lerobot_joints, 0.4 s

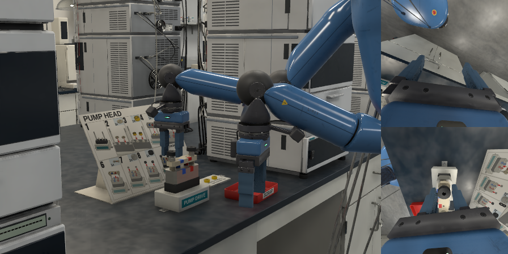R joints -18 32 70 0 -102 113, 597 -52 172, 0 0 -100, 100 -9 0, 36. L joints 21 -23 138 0 -115 -21, 264 287 182, 0 0 -100, 0 100 0, 94. Torso joints 791. Base. Camera 16 1274 506, 36 -92 -18, -93 -37 0
{"right_j1.pos": -17.6, "right_j2.pos": 32.2, "right_j3.pos": 69.6, "right_j4.pos": -0.1, "right_j5.pos": -101.8, "right_j6.pos": 112.7, "right_grip.pos": 39, "left_j1.pos": 21.4, "left_j2.pos": -22.9, "left_j3.pos": 137.6, "left_j4.pos": 0.1, "left_j5.pos": -114.5, "left_j6.pos": -21.3, "left_grip.pos": 100, "t1.pos": 790.6, "forward.pos": 0.0, "left.pos": 0.0, "turn_left.pos": 0.0}

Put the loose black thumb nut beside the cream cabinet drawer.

{"right_j1.pos": -17.6, "right_j2.pos": 32.2, "right_j3.pos": 69.7, "right_j4.pos": -0.1, "right_j5.pos": -102.0, "right_j6.pos": 84.0, "right_grip.pos": 0, "left_j1.pos": 21.3, "left_j2.pos": -22.9, "left_j3.pos": 137.6, "left_j4.pos": 0.1, "left_j5.pos": -114.5, "left_j6.pos": -21.2, "left_grip.pos": 100, "t1.pos": 790.7, "forward.pos": 0.0, "left.pos": -0.1, "turn_left.pos": 0.0}
